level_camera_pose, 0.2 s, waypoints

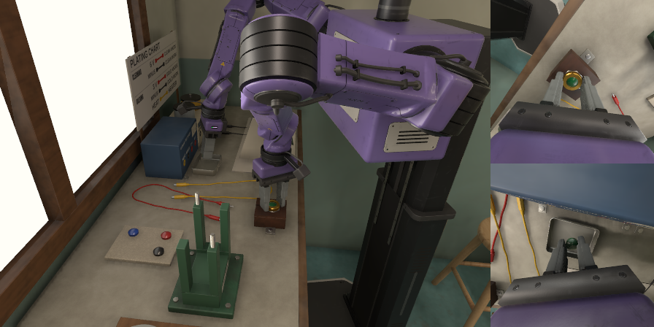R -115 524 944, -17 98 -3, -26 -1 96, 23. L 72 523 690, 0 100 0, -91 -1 -42, 35. Base. Camera 1377, 0 51 86, 100 -1 0
R471631486483598497474499596023 L518631423500600500409499458035 B500500500

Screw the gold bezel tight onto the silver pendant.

R471631486483598497474499596015 L518631423500600500409500458056
